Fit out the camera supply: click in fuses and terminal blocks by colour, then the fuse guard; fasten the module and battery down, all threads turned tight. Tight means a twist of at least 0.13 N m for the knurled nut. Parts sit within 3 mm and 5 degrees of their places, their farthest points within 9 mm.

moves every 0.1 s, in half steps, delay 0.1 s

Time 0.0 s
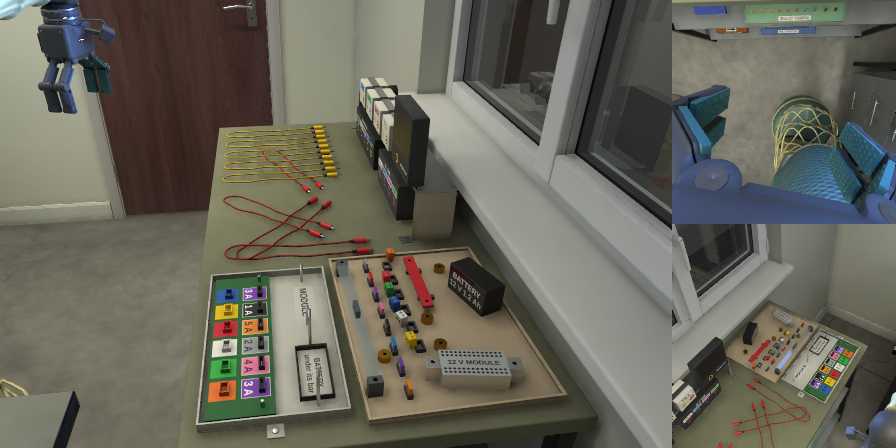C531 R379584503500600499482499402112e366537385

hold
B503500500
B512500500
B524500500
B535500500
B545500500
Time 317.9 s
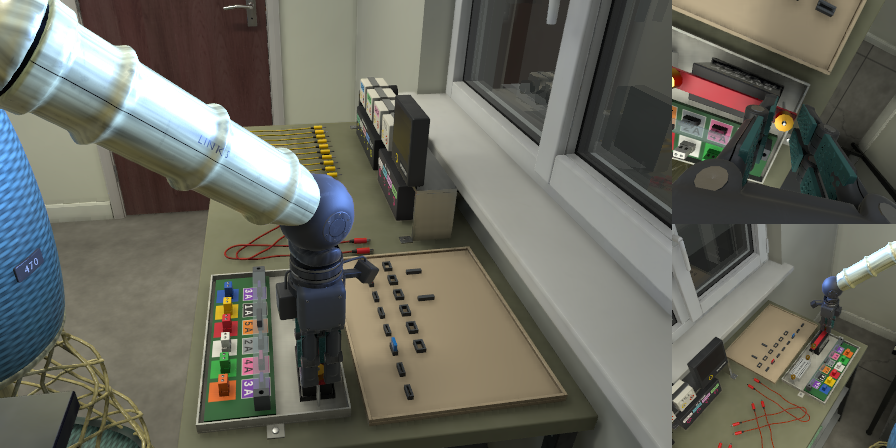C531 R494633381499600499532500405026e415501331

R500500502502408500500e507542438
R500500502500428500500
R500502500500456500500
R500500502500482500500
R498498500500496500500
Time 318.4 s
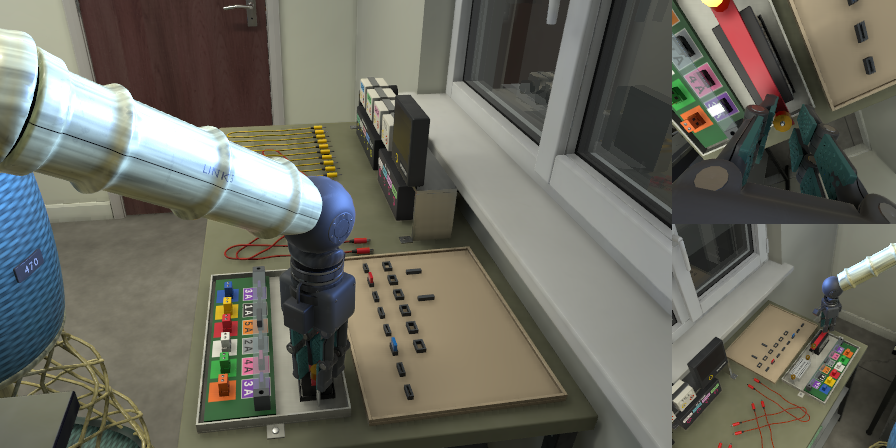C531 R494634381499600500583501444026e416511317

R498500500500500500474
R500500500
hold
hold
hold
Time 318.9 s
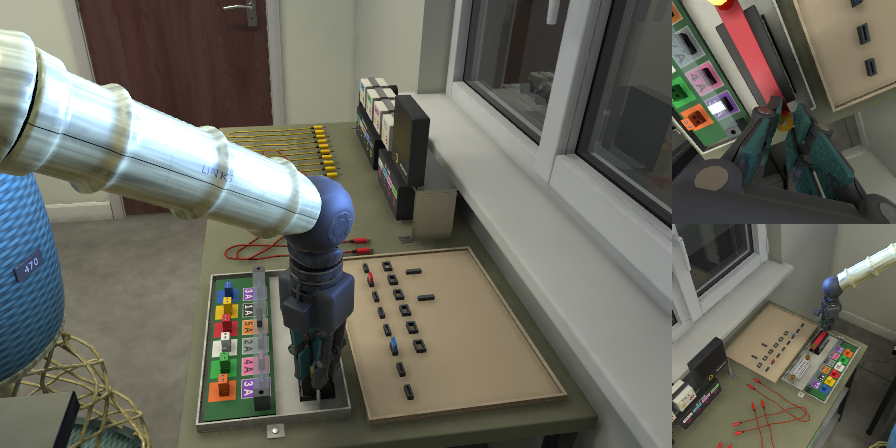C531 R494634381499600500583501445016e416511317

R502498500500514500500e499498504
R502498500500536500500
R500498500500562500500
R500498500500584500500e495462550
R500498500498596500500
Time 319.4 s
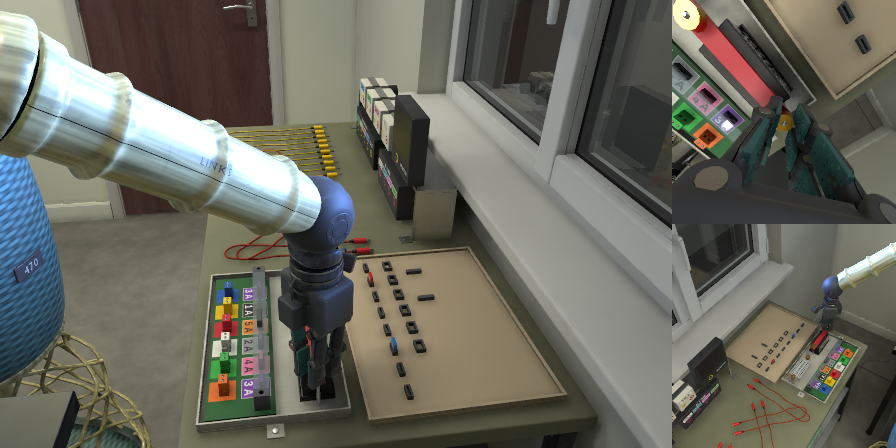C531 R494634381499600500560501420016e416508321

R500498500498600500500e492458568
R500498500498600500500
R500498500498598500500
R500498500498598500500e492462583
R500498500498600500500
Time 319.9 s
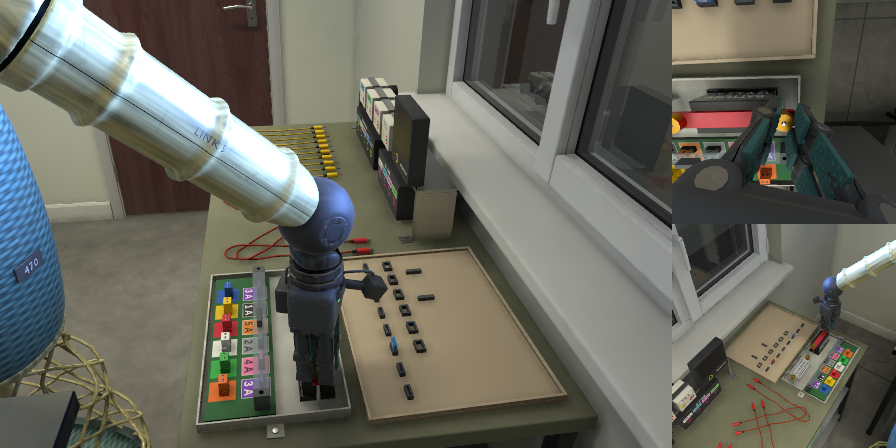C531 R494634381499600501473500404016e414497338

R500498500498600500500e493470587
R500498500498600500500
R500498500498600500500
R500498500498600500500e494482590
R500498500498590500500
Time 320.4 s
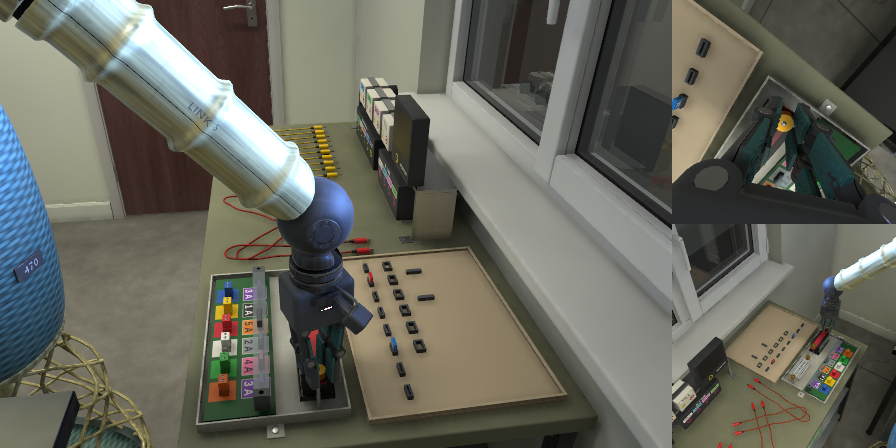C531 R494634380499600501407499463016e412490360

R500498500498572500500
R500498500498548500500
hold
hold
R500498500500506500511
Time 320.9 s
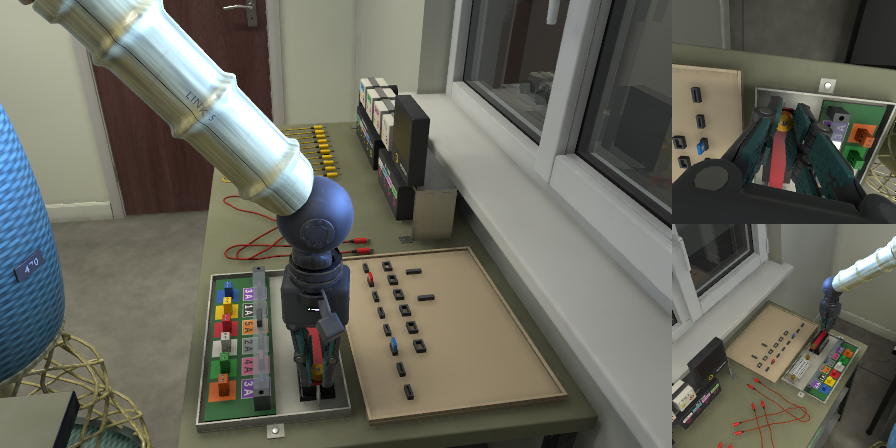C531 R494634380499600500400499505016e412488374

hold
hold
hold
hold
R498494502500494500500
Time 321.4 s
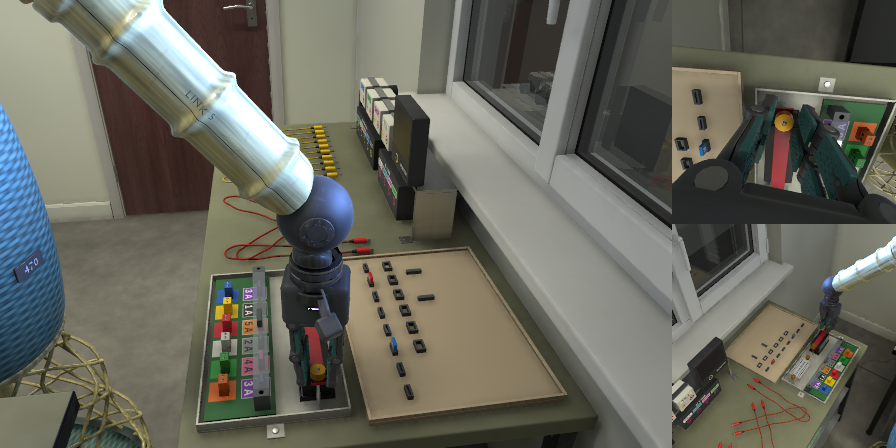C531 R494633380499600500400499507027e412488374

R499484504500480500500e490494479
R497482509500456500500e491496461
R498486513500428500500e496500444
R497492519500412500500e502508431
R498496521500406500500
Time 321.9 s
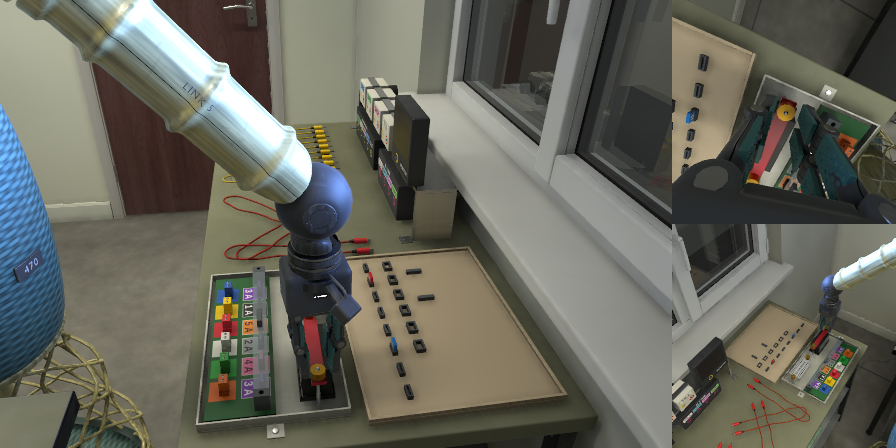C531 R494630383499600500406499467027e410488367

R497496519500404500500
R497496519500404500500
R498498521500404500500e511526425
R498498521500406502500
R497498519500406502500
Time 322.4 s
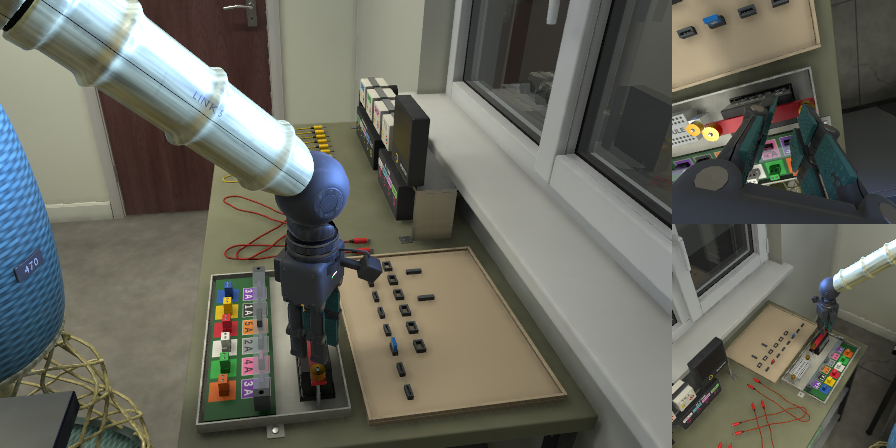C531 R493629388499600499468499405027e412492348

R495498519502404500503
R496498521502404500500e517538434
R497498519500406500500e520542440
R499500518500406500500e519542448
R498500521500404500500e518544452
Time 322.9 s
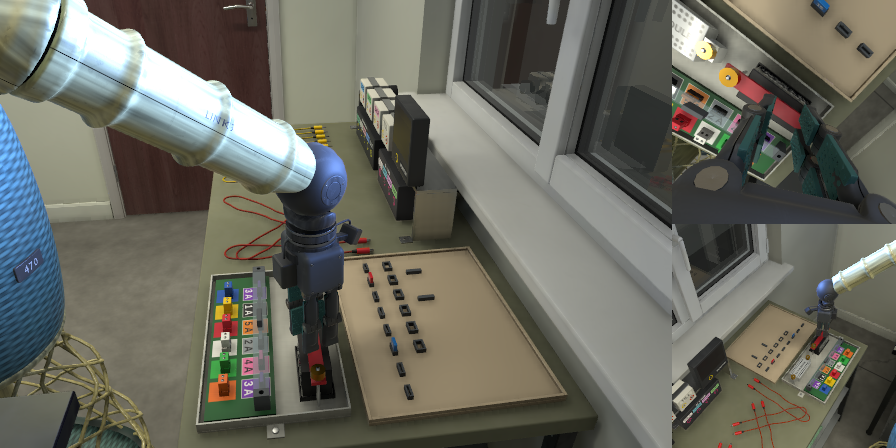C531 R492629393499600499554500416030e416502331

R496498521500404500500e519544456
R495500519500404502500e521544460
R497500519500406502500e520542464
R498500521502406500500e519542468
R498498521502404500500e519542470
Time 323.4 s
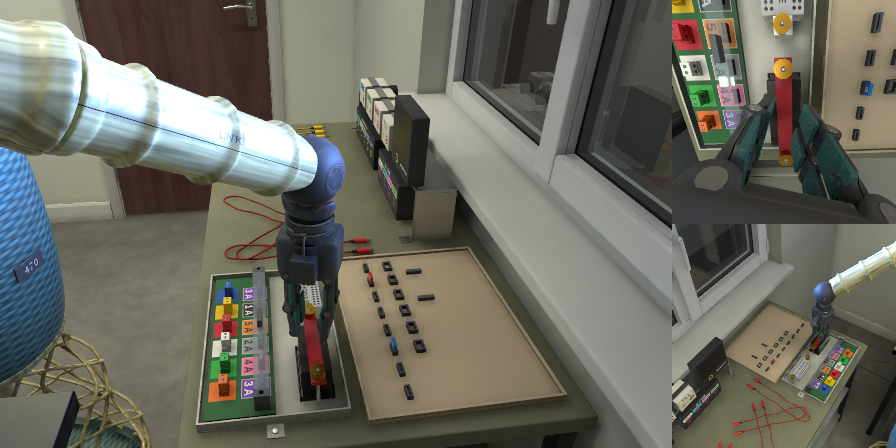C531 R492629398499600499600501490030e421513320

R497498519500404500500e520542474
R497500519500404500500e520542476
R497500519500404500500e519540480
R495500519500404500500e520538484
R496500521500404500500e520538486
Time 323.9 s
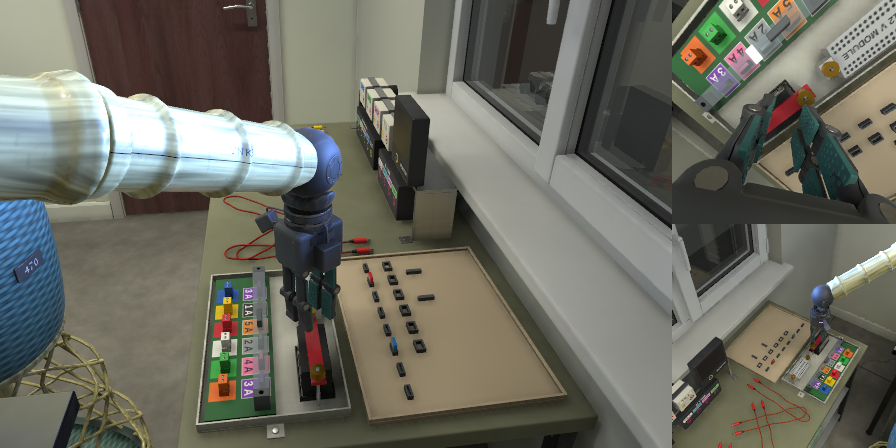C531 R491628404499600499569501572030e427525313

R498500521502404500500e518538489
R497500519502404502500e518538489
R497498519500406500500e519536493
R498498521500406500500e517532495
R497500519500420500500e516528497
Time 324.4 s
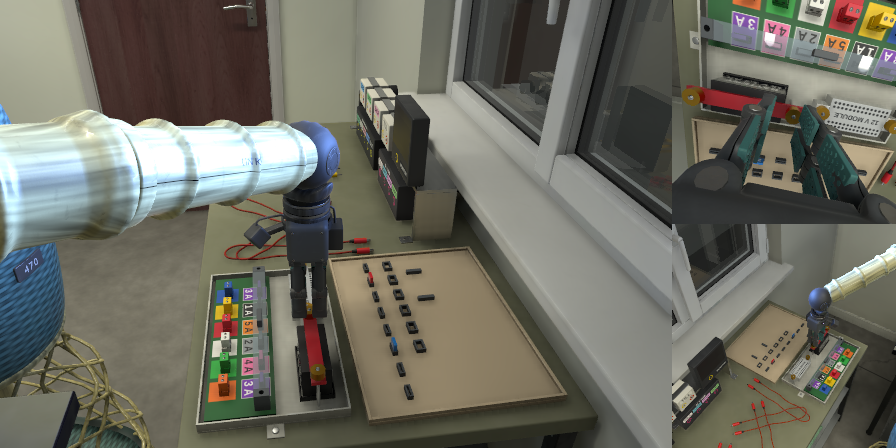C531 R490628409499600500487500599030e432534310

R498500513500440500500e512522498
R499500506500464500500
R499500504500484500500
hold
R500500500
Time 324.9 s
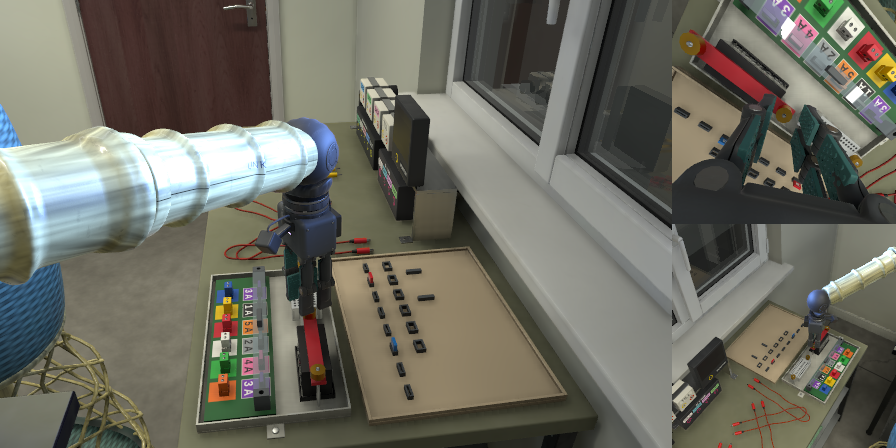C531 R490628411499600499449500586030e434539310

hold
hold
R500510502
R500520502
R500524502
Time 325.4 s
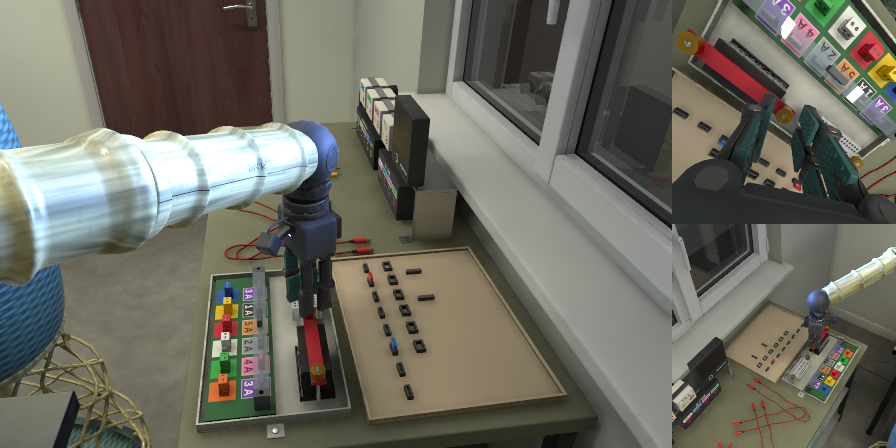C531 R490629411499600499449500586030e434539310

R500520500
R498514500
R498510500
hold
hold
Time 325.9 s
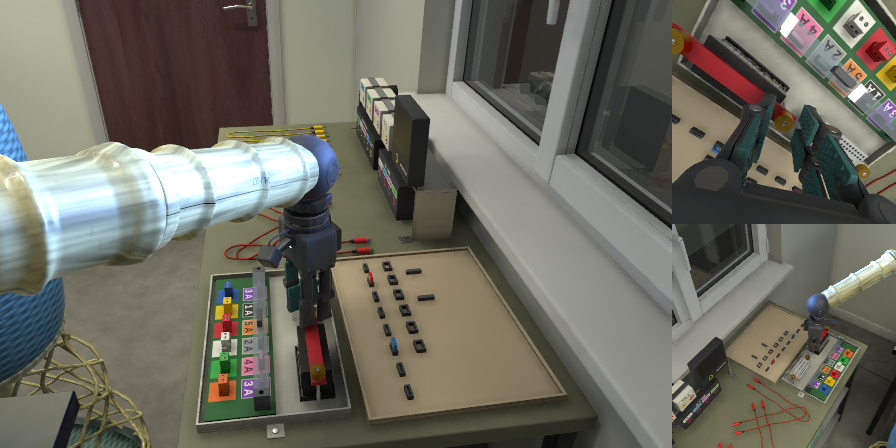C531 R490634411499600499449500586030e436541310

R500498502500500500470
hold
R500500500
hold
hold
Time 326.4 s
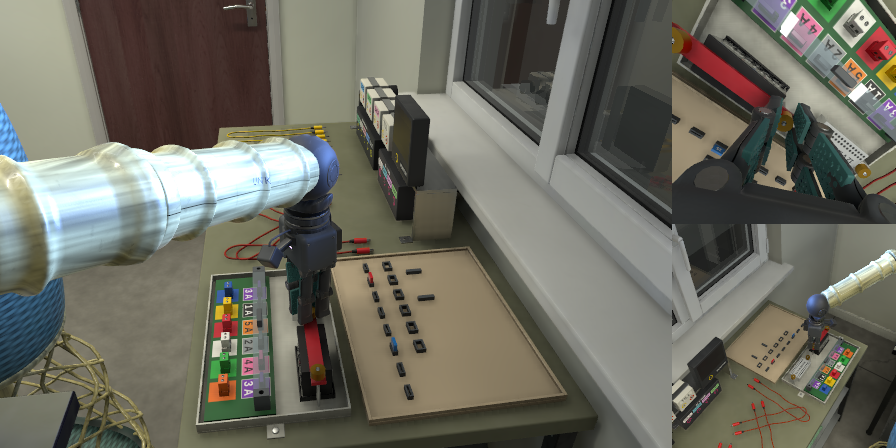C531 R490634411499600500449500586016e436541311

hold
R500500500500524500500
R500500500500552500500e495486505
R500500500500578500500
R500500500500596500500e491466518
R500500502500606500500e491462520
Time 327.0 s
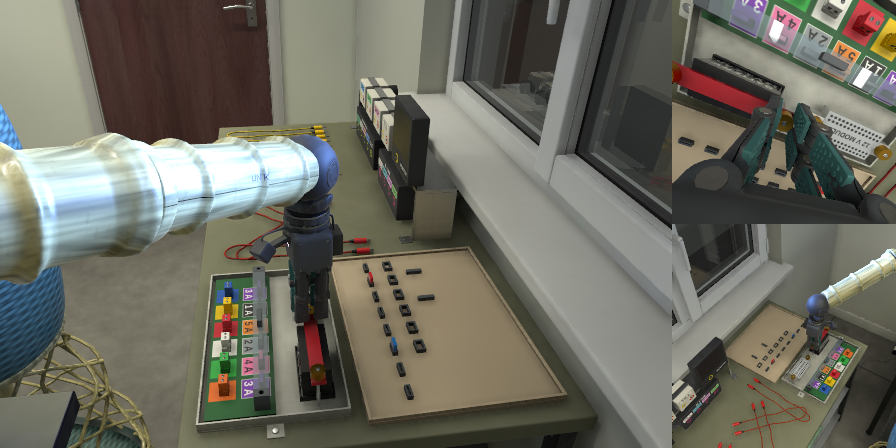C531 R490634411499600500482500598016e435538312

R500500502500608500500
R500500502498606500500e489456528
R500500502498606500500
R500500502500608500500e486454533
R500500502498608500500
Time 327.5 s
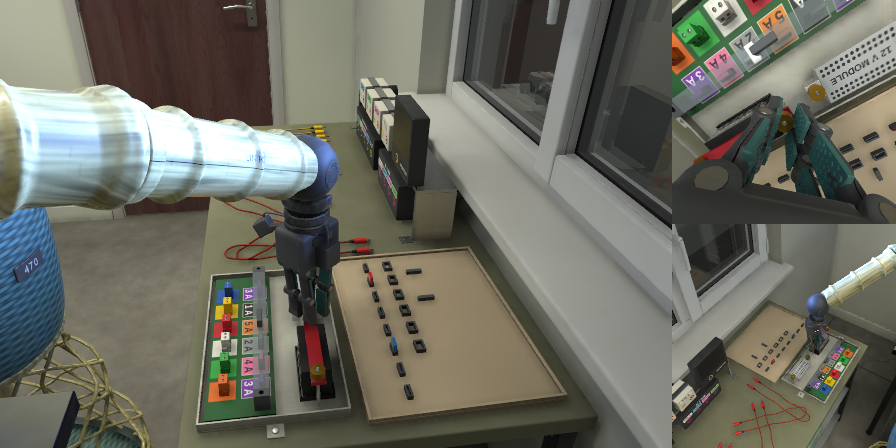C531 R490634411499600500572501569016e432527319

R500500502498606500500e485452541
R500500502498606500500
R500500502498608500500e484450549
R500500502498608500500
R500500502498606500500
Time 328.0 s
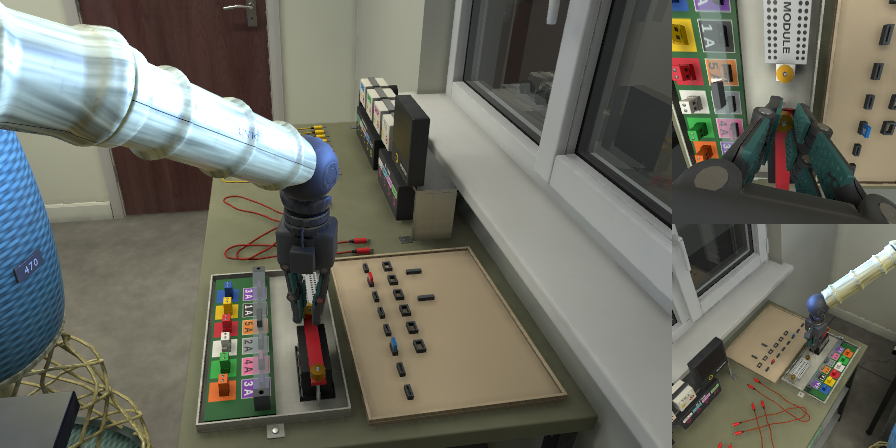C531 R490634411499600500597501476016e428514330

R500500502498606500500e479452565
R500500502498606500500
R500500502500606500500
R500500502500608500500e477456577
R500500502498608500500
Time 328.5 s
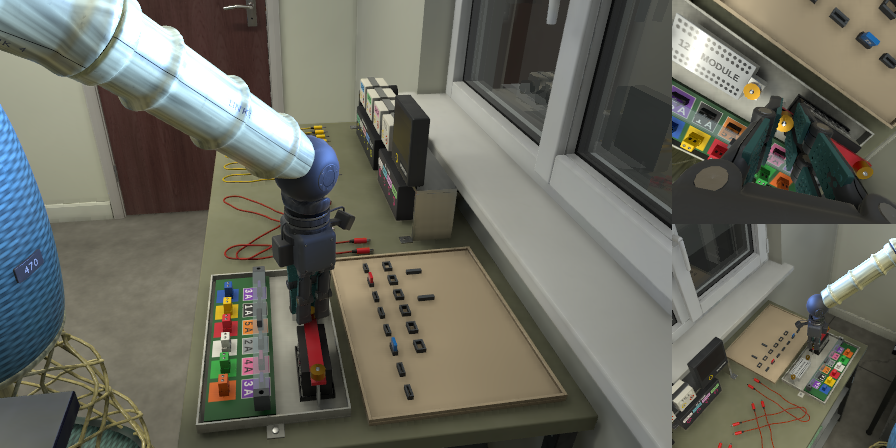C531 R490634411498600500533501406016e422501347

R500500502498606500500e477462587
R498502502498608500500
R498500502498608500500e475472590
R498502502498608500500
R500502502500610500500
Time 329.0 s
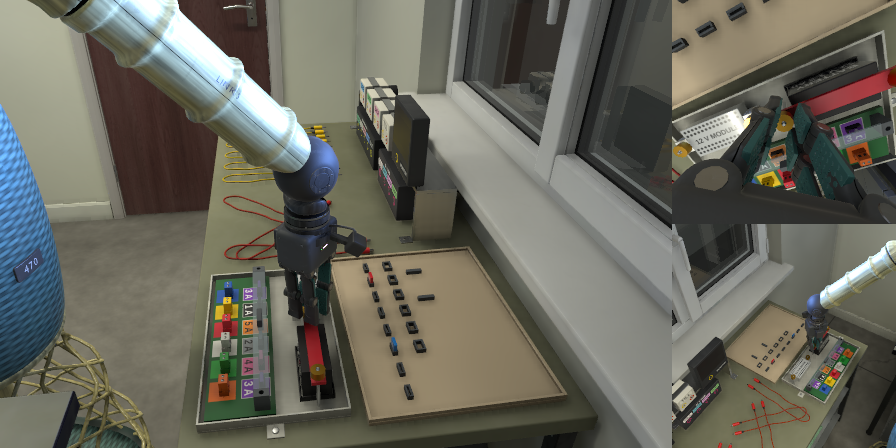C531 R490634411499600500439499421017e416491370

R498500502500606500500e477486589
R498500502498590500500
R500500502498568500500
R500500502498540500500
hold
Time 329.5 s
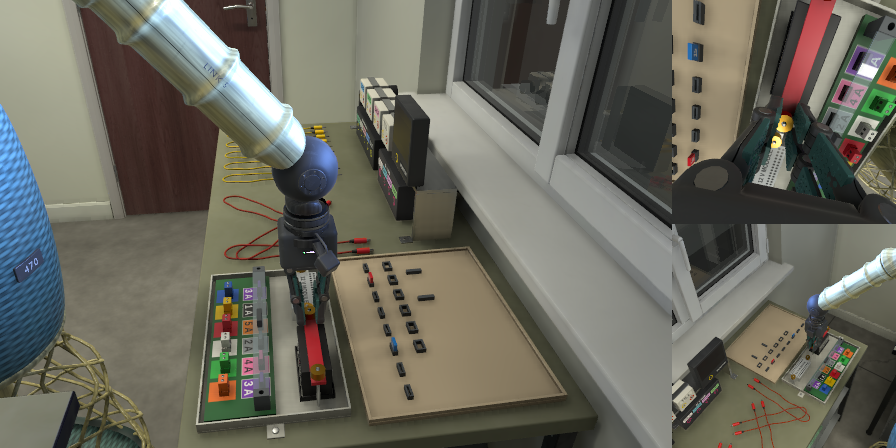C531 R490634411499600500400499491016e411488390

hold
R500500502500508500512
hold
hold
hold
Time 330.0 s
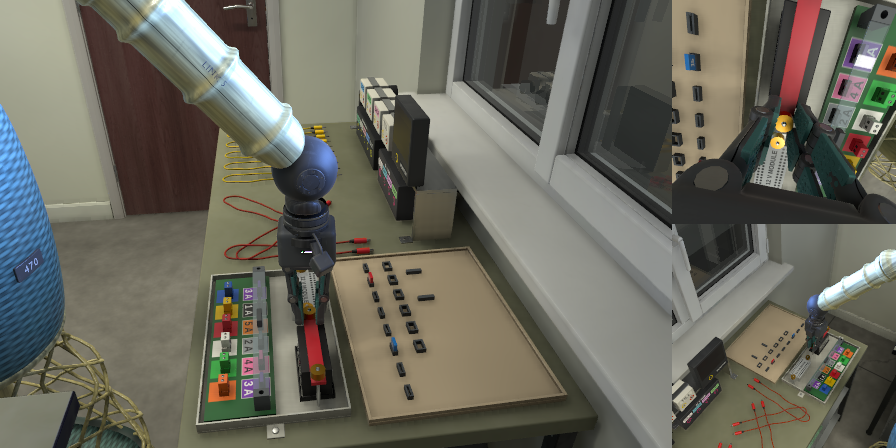C531 R490634411499600500400499497024e410488392

R498496500500502500503
R498480500
R496458501500500500515e476484488
R489430504e457472485
R477412508500500500529
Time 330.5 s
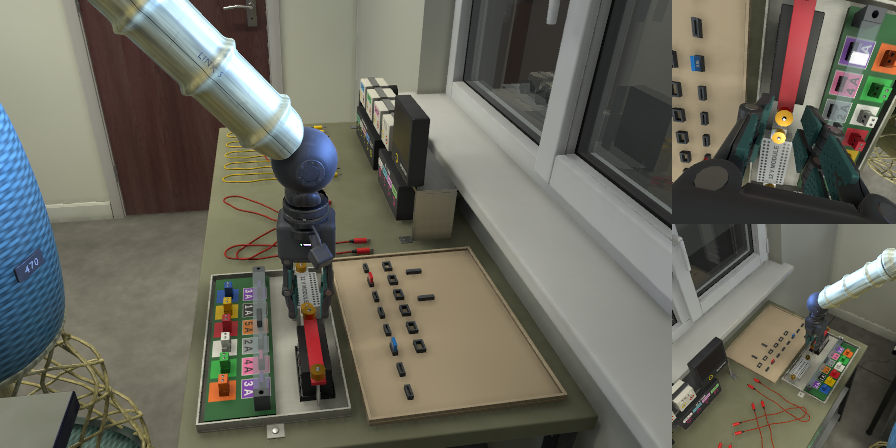C531 R490629411499600500400499499043e407486392

R462408517
R447414524500500502540
R440420527500500502527
R440428527500500502529e424468485
R447444524e441476478
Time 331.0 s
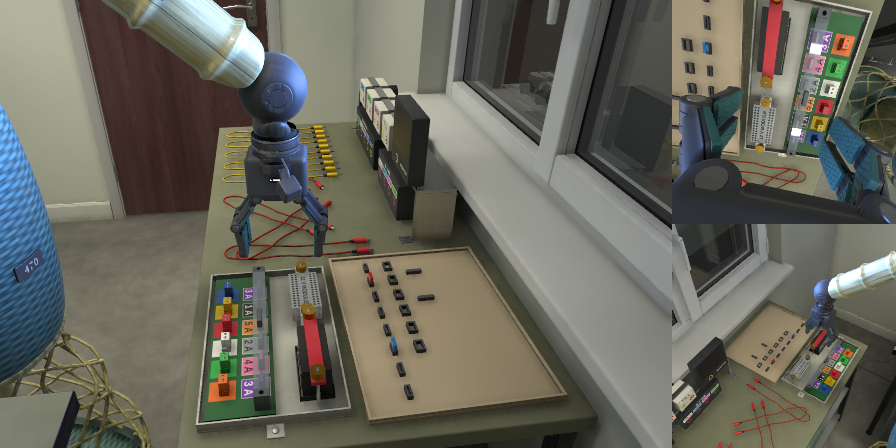C531 R479606416500600500400500500099e386475392

R464460514e459484485
R483480507e479492496
R495494505e495498497
hold
R502502500500500500500
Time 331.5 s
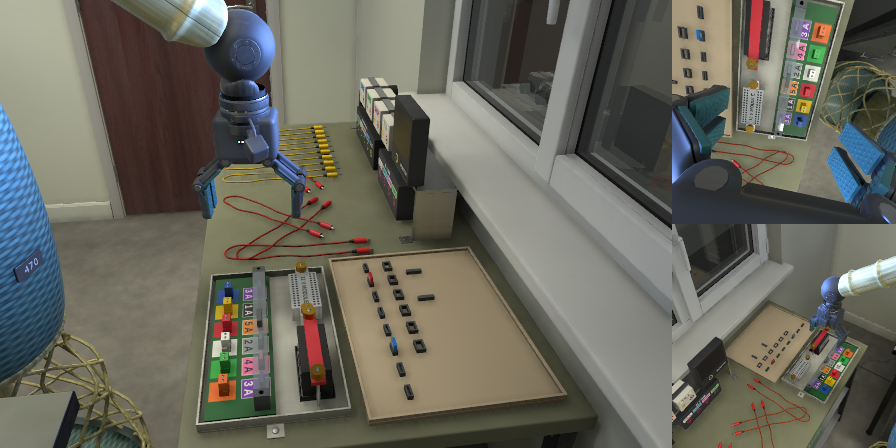C531 R471597420499600500400499499112e376472389

R500500500
hold
hold
hold
hold
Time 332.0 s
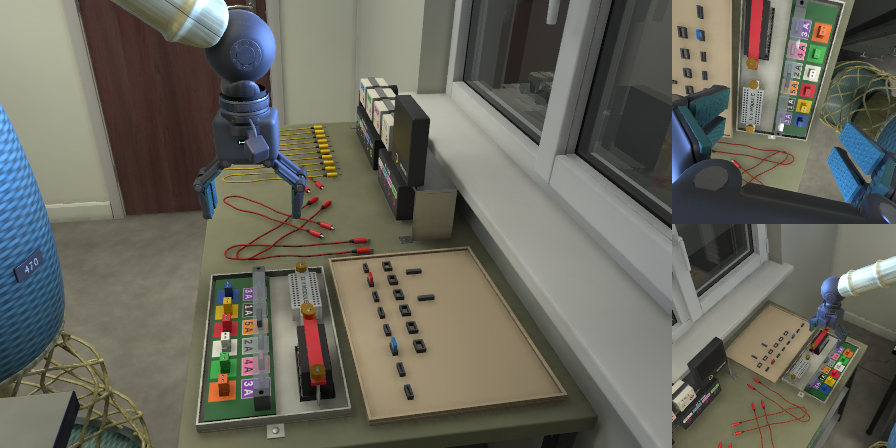C531 R471597420499600500400499499112e376472389

hold
hold
hold
hold
hold
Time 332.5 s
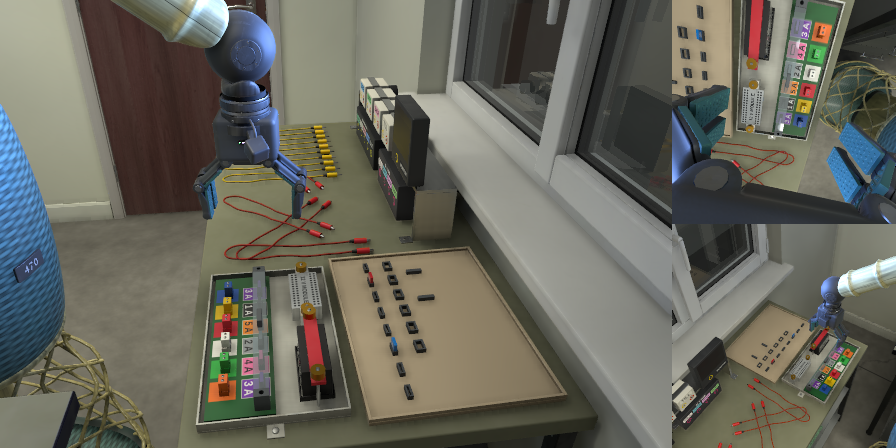C531 R471597420499600500400499499112e376472389

done
